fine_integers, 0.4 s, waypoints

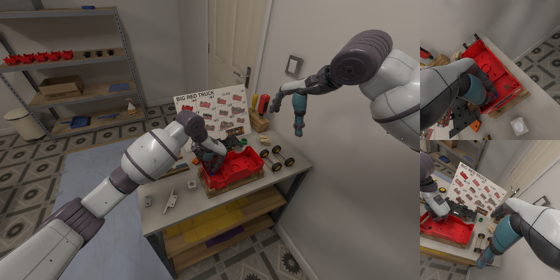R 681 -245 340, 0 0 -100, 96 29 0, 119, tips 21 -14 152, 30 130 154, 6 130 154. L 682 5 80, -6 17 -98, -30 94 18, 0, tips 22 -48 153, 34 -66 155, 9 -66 155. Base. Camera 194 2 663, 76 2 -66, 2 -100 0
68133,-24502,33988,-18711,-25225,-68,11900,2137,-1371,15187,2991,12970,15356,578,13035,15448,68242,490,7969,4706,-30635,-2721,0,2153,-4823,15346,3400,-6569,15547,871,-6573,15502,0,0,0

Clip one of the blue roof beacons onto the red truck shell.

68153,-24476,33989,-18711,-25224,-67,11900,2124,-1353,15192,2996,12954,15362,572,13022,15453,68241,483,6697,4704,-30633,-2725,0,2196,-5656,15108,3318,-6098,15335,876,-6115,15289,-13,-11,1
